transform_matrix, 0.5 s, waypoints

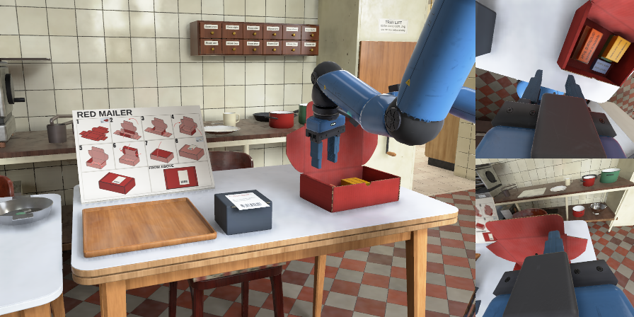R 614 -215 1041, 97 -10 -21, -9 -99 4, 0. L 557 46 916, 14 -15 -98, -1 -99 15, 48. Base. Camera -218 863 1165, 80 -56 -22, -57 -82 0
right matrix: 0.217 -0.095 0.972 0.614 0.016 -0.995 -0.101 -0.215 0.976 0.037 -0.214 1.041; gripper: 0.000
left matrix: 0.990 -0.010 0.140 0.557 0.012 -0.988 -0.153 0.046 0.140 0.153 -0.978 0.916; gripper: 0.048
base: 0.000 0.000 0.000

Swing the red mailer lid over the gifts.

right matrix: -0.053 -0.173 0.983 0.681 0.014 -0.985 -0.173 -0.174 0.998 0.005 0.055 1.083
left matrix: 0.960 -0.155 0.235 0.642 -0.086 -0.956 -0.280 0.108 0.268 0.248 -0.931 0.949
base: 0.000 0.000 0.001
